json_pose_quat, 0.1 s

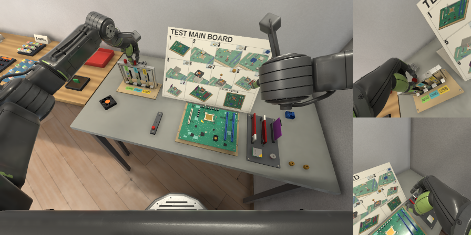R 420 -246 273, 56 9 -82, 23 -97 5, 19, tips 15 23 125, 15 70 125, 6 44 74, -10 40 66, -21 39 60. L 686 188 153, 1 0 -100, -97 25 -1, 0, tips 9 -38 125, 23 -57 125, 7 -44 69, -10 -42 63, -22 -41 56. Base. Head 0 56. Camera 94 -1 587, 56 0 -83, 0 -100 0
{"right": {"position": [0.420, -0.246, 0.273], "rotation": [0.009, -0.947, -0.121, -0.296], "gripper": 0.019, "thumb": [0.015, 0.023, 0.125], "index": [0.015, 0.070, 0.125], "middle": [0.006, 0.044, 0.074], "ring": [-0.010, 0.040, 0.066], "little": [-0.021, 0.039, 0.060]}, "left": {"position": [0.686, 0.188, 0.153], "rotation": [0.002, -0.611, 0.792, -0.003], "gripper": 0.000, "thumb": [0.009, -0.038, 0.125], "index": [0.023, -0.057, 0.125], "middle": [0.007, -0.044, 0.069], "ring": [-0.010, -0.042, 0.063], "little": [-0.022, -0.041, 0.056]}, "base": [0.000, 0.000, 0.000], "head": [0.000, 0.979]}

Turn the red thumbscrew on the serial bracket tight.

{"right": {"index": [0.014, 0.070, 0.125], "middle": [0.006, 0.044, 0.073], "little": [-0.021, 0.039, 0.059]}, "left": {"thumb": [0.006, -0.040, 0.125], "index": [0.025, -0.055, 0.125], "middle": [0.007, -0.044, 0.068], "ring": [-0.010, -0.042, 0.062], "little": [-0.021, -0.041, 0.056]}}
